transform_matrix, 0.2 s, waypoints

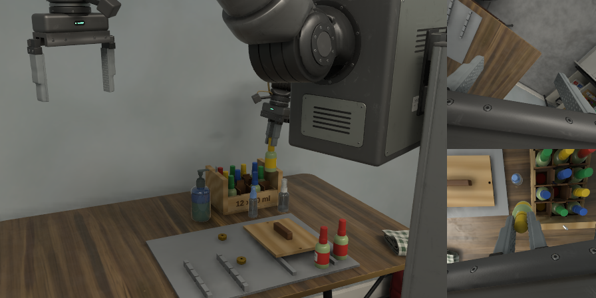R 590 -363 997, 5 21 -98, 97 -23 0, 19. L 368 445 1300, 0 0 -100, 0 100 0, 110. Base. Camera -358 850 1441, 66 -69 -29, -72 -69 0
right matrix: 0.221 0.974 0.046 0.590 0.952 -0.226 0.207 -0.363 0.212 -0.002 -0.977 0.997; gripper: 0.019
left matrix: -1.000 0.000 0.000 0.368 0.000 1.000 0.000 0.445 0.000 0.000 -1.000 1.300; gripper: 0.110
base: 0.000 0.000 0.000

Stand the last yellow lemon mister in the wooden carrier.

right matrix: 0.331 0.941 0.075 0.626 0.921 -0.339 0.193 -0.393 0.206 0.005 -0.978 0.997; gripper: 0.013
left matrix: -1.000 0.000 0.000 0.368 0.000 1.000 0.000 0.446 0.000 0.000 -1.000 1.300
